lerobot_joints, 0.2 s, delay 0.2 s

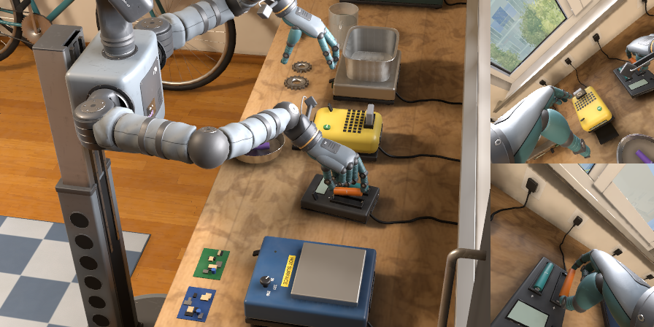R joints 96 19 -106 90 -135 72 -86, 574 -42 940, 20 -3 -98, 96 -17 20, 39, tips 15 10 125, 15 83 126, 6 45 63, -10 42 56, -22 42 51. L joints 89 58 -53 115 -106 101 -131, 443 216 1105, 0 0 -100, -100 0 0, 96, tips 15 12 123, 21 -106 124, 4 -106 125, -13 -107 122, -28 -104 102. Torso joints 711. Camera 728 -1485 2102, -21 77 -60, 97 23 -5
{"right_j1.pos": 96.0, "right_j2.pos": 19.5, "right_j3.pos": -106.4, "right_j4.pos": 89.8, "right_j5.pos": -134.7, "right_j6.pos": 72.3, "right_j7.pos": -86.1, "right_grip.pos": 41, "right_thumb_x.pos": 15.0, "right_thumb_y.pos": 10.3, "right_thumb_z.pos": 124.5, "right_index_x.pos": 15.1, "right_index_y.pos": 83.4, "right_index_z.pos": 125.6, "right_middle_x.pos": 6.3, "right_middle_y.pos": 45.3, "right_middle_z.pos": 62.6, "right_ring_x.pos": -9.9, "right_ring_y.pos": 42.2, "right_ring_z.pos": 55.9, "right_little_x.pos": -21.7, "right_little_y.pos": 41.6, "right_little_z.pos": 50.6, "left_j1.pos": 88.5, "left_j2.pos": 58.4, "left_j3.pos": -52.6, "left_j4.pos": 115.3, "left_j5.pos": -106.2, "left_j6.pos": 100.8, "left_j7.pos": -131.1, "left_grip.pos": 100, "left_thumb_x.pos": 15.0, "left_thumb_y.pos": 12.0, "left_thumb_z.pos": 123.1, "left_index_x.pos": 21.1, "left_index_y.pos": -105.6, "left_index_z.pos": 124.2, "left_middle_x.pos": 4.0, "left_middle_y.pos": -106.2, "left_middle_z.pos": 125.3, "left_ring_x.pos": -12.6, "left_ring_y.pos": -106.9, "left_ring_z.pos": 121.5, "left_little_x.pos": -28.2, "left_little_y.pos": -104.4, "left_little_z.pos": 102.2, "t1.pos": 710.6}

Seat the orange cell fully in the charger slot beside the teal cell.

{"right_j1.pos": 94.5, "right_j2.pos": 19.4, "right_j3.pos": -106.8, "right_j4.pos": 89.0, "right_j5.pos": -134.9, "right_j6.pos": 71.1, "right_j7.pos": -86.1, "right_grip.pos": 25, "right_thumb_x.pos": 16.0, "right_thumb_y.pos": 35.3, "right_thumb_z.pos": 120.5, "right_index_x.pos": 17.0, "right_index_y.pos": 59.9, "right_index_z.pos": 122.5, "right_middle_x.pos": 6.3, "right_middle_y.pos": 45.0, "right_middle_z.pos": 62.8, "right_ring_x.pos": -9.9, "right_ring_y.pos": 43.2, "right_ring_z.pos": 55.9, "right_little_x.pos": -21.3, "right_little_y.pos": 41.7, "right_little_z.pos": 50.4, "left_j1.pos": 88.5, "left_j2.pos": 58.4, "left_j3.pos": -52.6, "left_j4.pos": 115.3, "left_j5.pos": -106.2, "left_j6.pos": 100.8, "left_j7.pos": -131.0, "left_grip.pos": 100, "left_thumb_x.pos": 15.0, "left_thumb_y.pos": 12.0, "left_thumb_z.pos": 123.1, "left_index_x.pos": 21.1, "left_index_y.pos": -105.6, "left_index_z.pos": 124.2, "left_middle_x.pos": 4.0, "left_middle_y.pos": -106.2, "left_middle_z.pos": 125.3, "left_ring_x.pos": -12.6, "left_ring_y.pos": -106.9, "left_ring_z.pos": 121.5, "left_little_x.pos": -28.2, "left_little_y.pos": -104.4, "left_little_z.pos": 102.2, "t1.pos": 710.6}
